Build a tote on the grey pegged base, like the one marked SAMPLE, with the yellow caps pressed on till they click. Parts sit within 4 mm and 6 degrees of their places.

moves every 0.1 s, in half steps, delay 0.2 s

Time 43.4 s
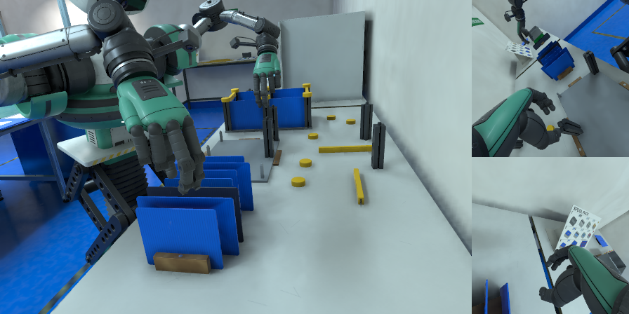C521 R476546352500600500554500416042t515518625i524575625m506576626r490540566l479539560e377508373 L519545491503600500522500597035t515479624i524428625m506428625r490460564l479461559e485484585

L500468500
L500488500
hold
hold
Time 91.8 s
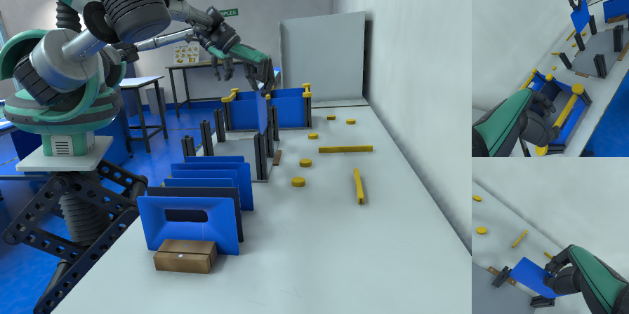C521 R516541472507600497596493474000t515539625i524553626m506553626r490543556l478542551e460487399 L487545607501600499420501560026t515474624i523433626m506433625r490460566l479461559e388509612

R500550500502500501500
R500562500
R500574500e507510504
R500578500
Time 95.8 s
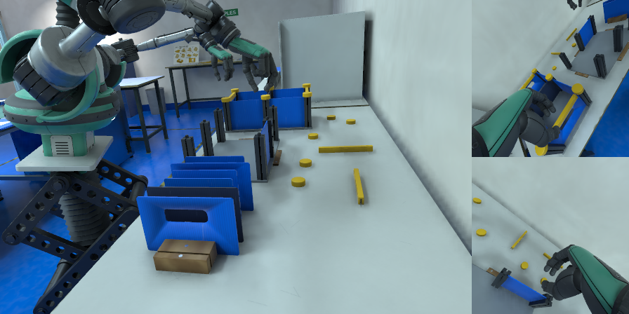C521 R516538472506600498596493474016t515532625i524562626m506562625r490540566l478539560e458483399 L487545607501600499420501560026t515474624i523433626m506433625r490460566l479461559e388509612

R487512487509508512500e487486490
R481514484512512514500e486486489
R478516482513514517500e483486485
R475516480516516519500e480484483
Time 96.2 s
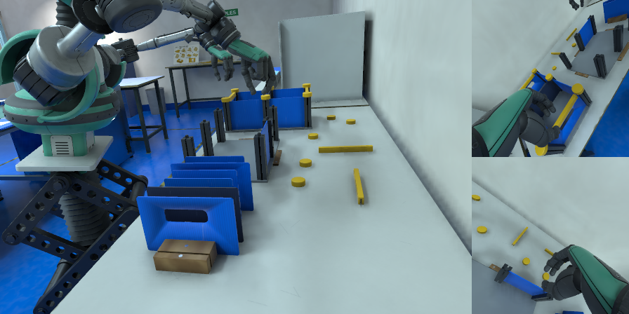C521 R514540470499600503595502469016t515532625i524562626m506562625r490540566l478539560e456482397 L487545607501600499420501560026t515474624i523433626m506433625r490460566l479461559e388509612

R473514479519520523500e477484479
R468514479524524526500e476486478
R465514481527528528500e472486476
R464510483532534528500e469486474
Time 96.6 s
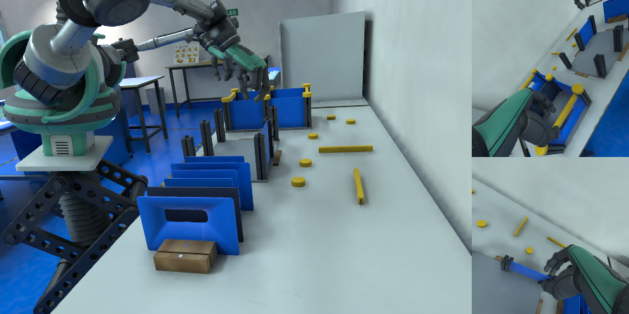C521 R508543466486598516589520459016t515532625i524562626m506562625r490540566l478539560e452479393 L487545607501600499420501560026t515474624i523433626m506433625r490460566l479461559e388509612

R462504486535538531500e465486472
R461498491539542533500e464486471
R464492495542544535500e462490470
R468484499547550535500e458492468
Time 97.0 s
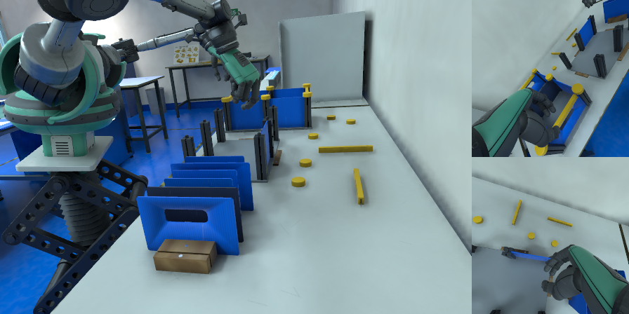C521 R500545464474586544570548447016t515532625i524562626m506562625r490540566l478539560e445476387 L487545607501600499420501560026t515474624i523433626m506433625r490460566l479461559e388509612

R473476502550554537500e458498465
R481464505554558539500e455498466
R490456505557562541500e453502465
R500448504560566543500e452506464
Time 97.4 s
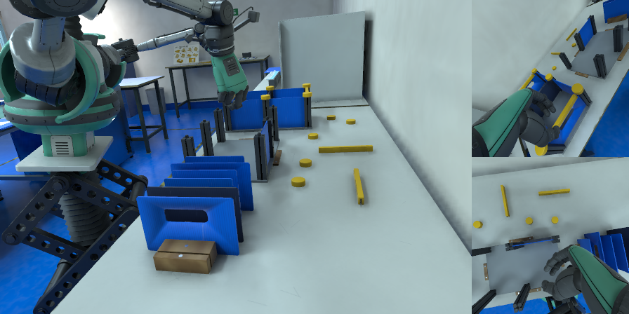C521 R494540466478559578534579450016t515532625i524562626m506562625r490540566l478539560e436475380 L487545607501600499420501560026t515474624i523433626m506433625r490460566l479461559e388509612

R510440499564568545500e453514462
R521434492568570550500e453518462
R530432481571570552500e453524465
R539434470572570555500e455528466
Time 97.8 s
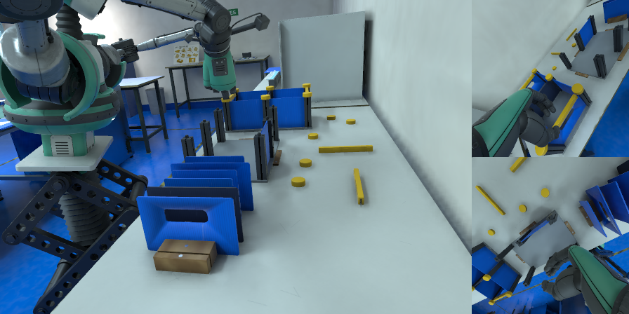C521 R496527467510517598489598484016t515532625i524562626m506562625r490540566l478539560e426477373 L487545607501600499420501560026t515474624i523433626m506433625r490460566l479461559e388509612

R545438460573570560500e458534468
R551448449576568564500e463536468
R553462439578564568500e466542471
R550478432581560572500e470544473
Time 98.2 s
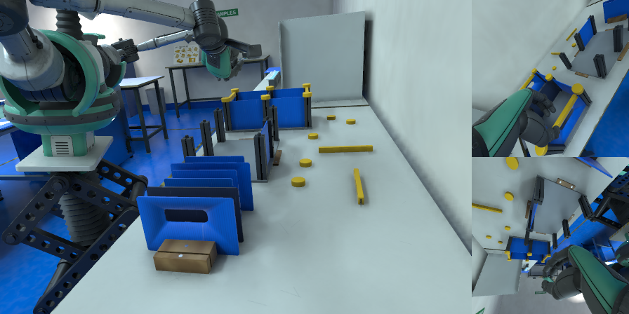C521 R506513460557484581458579545016t515532625i524562626m506562625r490540566l478539560e418483366 L487545607501600499420501560026t515474624i523433626m506433625r490460566l479461559e388509612

R546500432580556576500e473550475
R541516436578550580500e478550478
R533536445579544582500e484552481
R523552458578538584500e489552484
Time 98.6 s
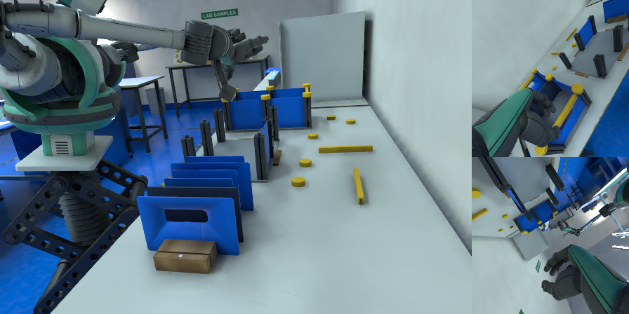C521 R517510445591491540462516591016t515532625i524562626m506562625r490540566l478539560e412492361 L487545607501600499420501560026t515474624i523433626m506433625r490460566l479461559e388509612

R513566470574534586500e494554487
R504574486570528589500e497550489
R493578500563522589500e502548492
R483576513553518587500e506540494
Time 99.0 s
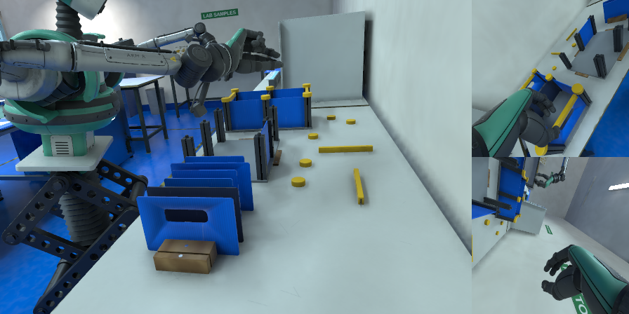C521 R522524437592534521497452588016t515532625i524562626m506562625r490540566l478539560e411502358 L487545607501600499420501560026t515474624i523433626m506433625r490460566l479461559e388509612

R473564519536510580500e505536499 Le500498500
R466552517517504569500e505526499
R463528511500496554500e505516499
R462522498489492542500e504510500
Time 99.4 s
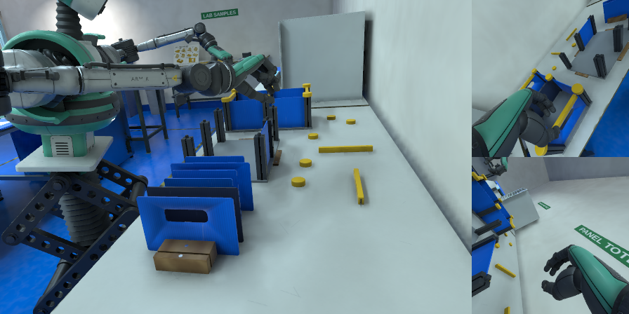C521 R517540440562573530541438567016t515532625i524562626m506562625r490540566l478539560e412509358 L487545607500600499420501560026t515474624i523433626m506433625r490460566l479461559e388509612

R464506490480486533500e503506499
R463500485478484529500e503502499
R459496483477482526500e503502499
R456492480478482522500e503502499
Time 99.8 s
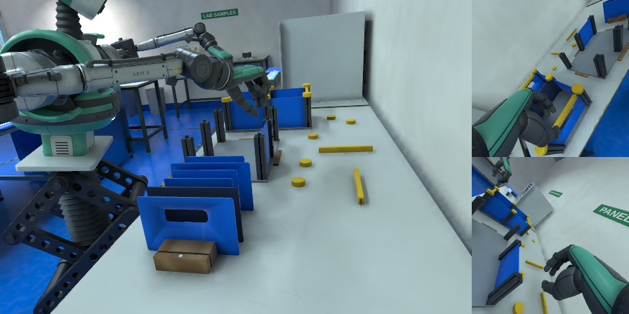C521 R508544440536590526551458575016t515532625i524562626m506562625r490540566l478539560e412511358 L487545607501600499420501560026t515474624i523433626m506433625r490460566l479461559e388509612

R456490480479480520500e503504499
R456488480481480519500e504504498
R457486482484480519500e504504500 Le498490499
R459486483486482515500e504502498
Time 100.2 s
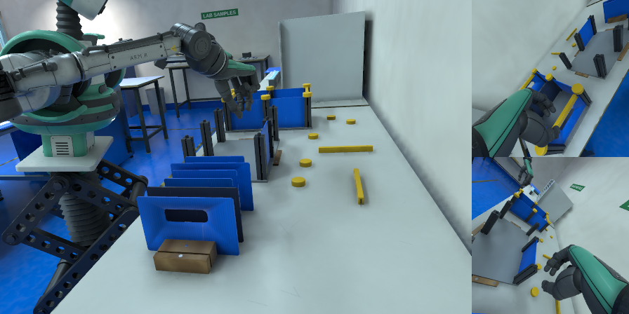C521 R498543435519597515545477587016t515532625i524562626m506562625r490540566l478539560e413511358 L487545607501600499420501560026t515474624i523433626m506433625r490460566l479461559e388509612

R461484484487482513500e504500500
R463486485488484512500e504500500
R469486486489484510500e504500500
R472488488492486509500e504500500
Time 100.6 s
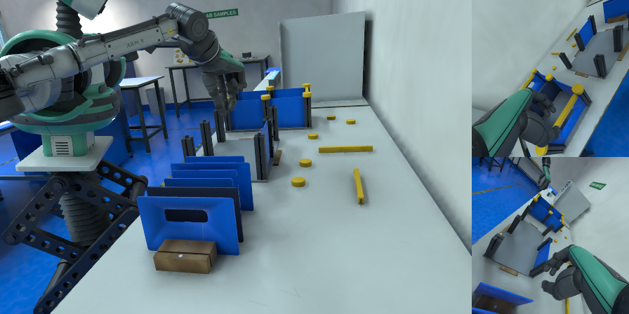C521 R490540431508599507535490593016t515532625i524562626m506562625r490540566l478539560e413511358 L486545607500600498420501560026t515474624i523433626m506433625r490460566l479461559e388508612

R477488488493490508500e504500500
R480492490494492506500
R486494492495494504500
R491496495498496503500
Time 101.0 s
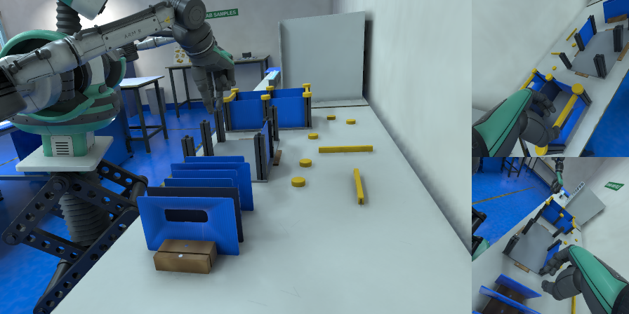C521 R484538429502600502527497596016t515532625i524562626m506562625r490540566l478539560e413512358 L487545607500600498420501560026t515474624i523433626m506433625r490460566l479461559e388508612

hold
hold
R500520500
R500546500503500499500t500499500i500501500m500502500
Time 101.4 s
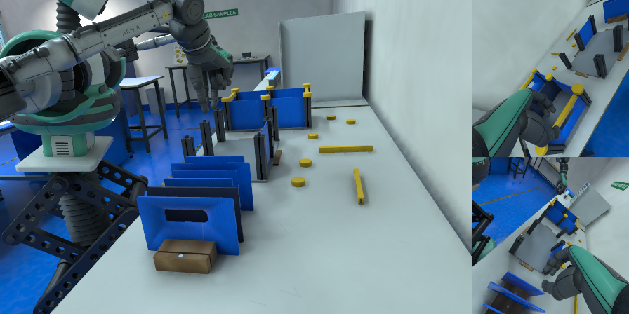C521 R482537428500600501524499597016t515532625i524562626m506562625r490540566l478539560e413511358 L487545607501600499420501560026t515474624i523433626m506433625r490460566l479461559e388508612

R500580500507500500500
R500600500510500499500
R500588500508500498500
R500560500
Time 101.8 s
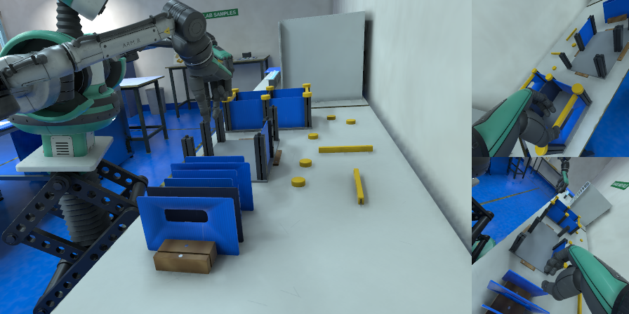C521 R483549428500600504524496597018t515531625i524563626m506563625r490540566l478539560e409511357 L487545607501600498420501560026t515474624i523433626m506433625r490460566l479461559e388508612

R499528502
R499510502
R500500500
hold
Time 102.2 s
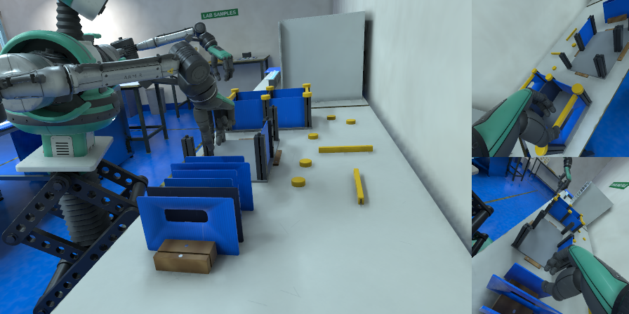C521 R483560428501600507524493597018t515531625i524563626m506564625r490540566l478539560e408511357 L487545607501600499420501560026t515474624i523433626m506433625r490460566l479461559e388508612

hold
R497508501502498501500t500501500i500499500m500498500
R495518504
R494534506502496501500
R494542506
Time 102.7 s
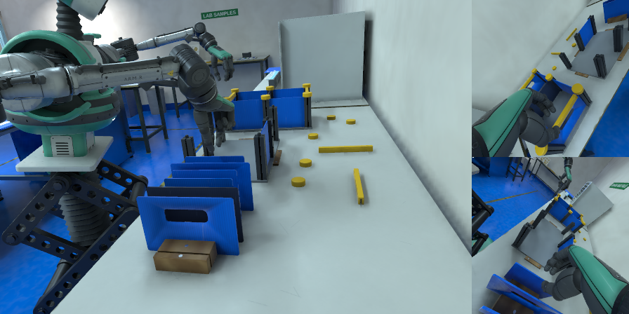C521 R482562428501600507524493597017t515531625i524562626m506562625r490540566l478539560e408511357 L487545607501600498420501560026t515474624i523433626m506433625r490460566l479461559e388508612

R496542502
R499532502
R500518500
R500506500
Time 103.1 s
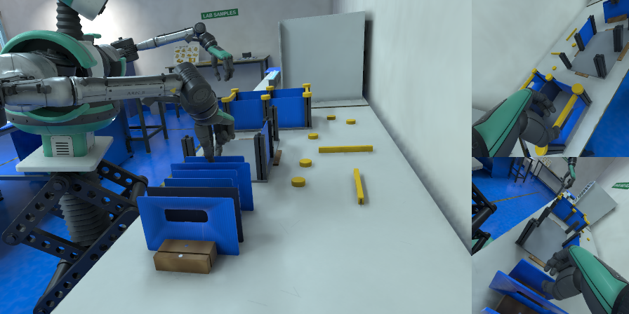C521 R481570429500600508522492597016t515531625i524562626m506562625r490540566l478539560e409512357 L487545607501600499420501560026t515474624i523433626m506433625r490460566l479461559e388508612

hold
hold
Rt500507500i500494500m500495500
hold
Rt500507499i500493499m500495500
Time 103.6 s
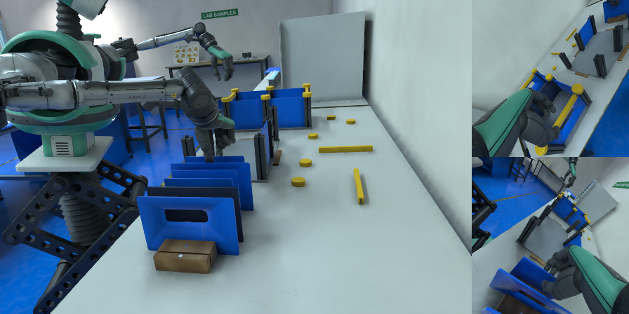C521 R481570429500600508522492597014t515532625i524561626m506561625r490540566l478539560e409512357 L487545607501600499420501560026t515474624i523433626m506433625r490460566l479461559e388508612

Rt500507499i500493499m500495500
R500494500i500494500m500495500
R500488500t500499500i500499500m500495500
R500472500t500504499i499498499m500499499
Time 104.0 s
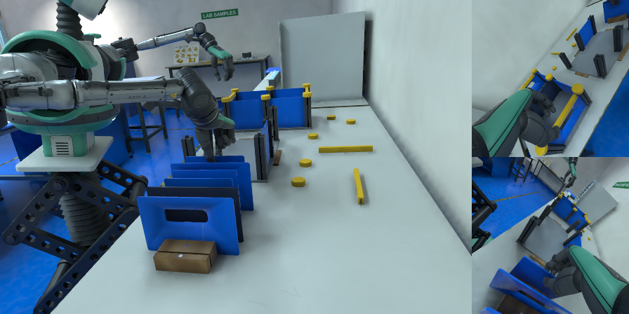C521 R481570429500600508522492597000t515539625i524554626m506555626r490540566l478539560e409512357 L487545607501600499420501560026t515474624i523433626m506433625r490460566l479461559e388508612

R500452500t501509497i499497498m500498498r500500498l501500498
R500426500t501512496i499497498r500500497
R499402502i499495498m500496498l501500497
R499384502r500500497
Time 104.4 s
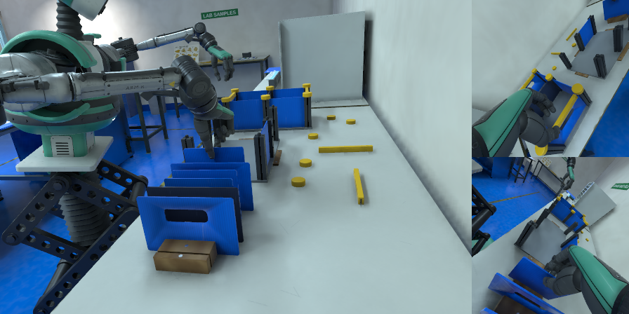C521 R482561429501600508522492597000t515540624i524554626m507554625r490540564l479539558e408511357 L487545607501600499420501560026t515474624i523433626m506433625r490460566l479461559e388508612

R499372502i499494498m499495498r500500497l501500497
R508376514500508500500
R520392537500520500500t501509497r500500497l500500498
R534420567498536499500r500500497l500500498
